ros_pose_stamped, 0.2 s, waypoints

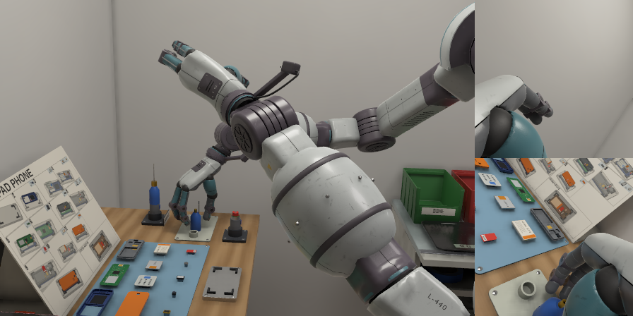R 752 -302 46, 1 -1 -100, 82 57 0, 44, tips 22 26 153, 34 90 155, 9 91 154. L 633 106 516, 16 -99 0, -89 -14 -43, 119, tips 21 14 152, 30 -130 154, 6 -130 154. Base. Camera 423 1155 630, 14 -95 -27, -99 -15 2
right_pose: {position: {x: 0.7521, y: -0.3016, z: 0.0463}, orientation: {x: 0.461, y: 0.887, z: -0.002, w: 0.004}}
right_gripper: {position: 0.0442}
right_thumb: {thumb_x: 0.0216, thumb_y: 0.0256, thumb_z: 0.1532}
right_index: {index_x: 0.0339, index_y: 0.0899, index_z: 0.1549}
right_middle: {middle_x: 0.0086, middle_y: 0.0906, middle_z: 0.1543}
left_pose: {position: {x: 0.6329, y: 0.1060, z: 0.5157}, orientation: {x: 0.424, y: -0.564, z: 0.626, w: 0.331}}
left_gripper: {position: 0.1190}
left_thumb: {thumb_x: 0.0214, thumb_y: 0.0135, thumb_z: 0.1519}
left_index: {index_x: 0.0299, index_y: -0.1296, index_z: 0.1536}
left_middle: {middle_x: 0.0058, middle_y: -0.1301, middle_z: 0.1545}
base: {forward: 0.0000, left: 0.0000, turn_left: 0.000}

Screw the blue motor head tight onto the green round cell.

right_pose: {position: {x: 0.7521, y: -0.3016, z: 0.0466}, orientation: {x: 0.461, y: 0.887, z: -0.002, w: 0.004}}
right_gripper: {position: 0.0340}
right_thumb: {thumb_x: 0.0216, thumb_y: 0.0301, thumb_z: 0.1532}
right_index: {index_x: 0.0339, index_y: 0.0844, index_z: 0.1549}
right_middle: {middle_x: 0.0086, middle_y: 0.0856, middle_z: 0.1543}
left_pose: {position: {x: 0.6328, y: 0.1060, z: 0.5159}, orientation: {x: 0.424, y: -0.564, z: 0.626, w: 0.331}}
base: {forward: -0.0002, left: -0.0002, turn_left: 0.000}
